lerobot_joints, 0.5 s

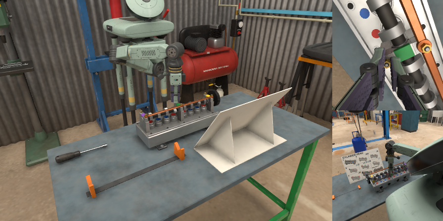R joints 69 116 -79 98 -63 96 151, 689 -121 173, 0 0 -100, 88 -47 0, 7. Torso joints 601. Base. Camera 1553 -669 652, -77 44 -47, 51 86 -3
{"j1.pos": 69.1, "j2.pos": 116.0, "j3.pos": -79.0, "j4.pos": 97.8, "j5.pos": -62.5, "j6.pos": 96.5, "j7.pos": 150.9, "grip.pos": 6, "t1.pos": 600.9, "forward.pos": 0.0, "left.pos": 0.0, "turn_left.pos": 0.0}

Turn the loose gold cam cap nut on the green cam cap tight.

{"j1.pos": 69.0, "j2.pos": 116.0, "j3.pos": -78.8, "j4.pos": 97.5, "j5.pos": -62.5, "j6.pos": 96.7, "j7.pos": 150.1, "grip.pos": 14, "t1.pos": 601.0, "forward.pos": 0.0, "left.pos": 0.0, "turn_left.pos": 0.0}
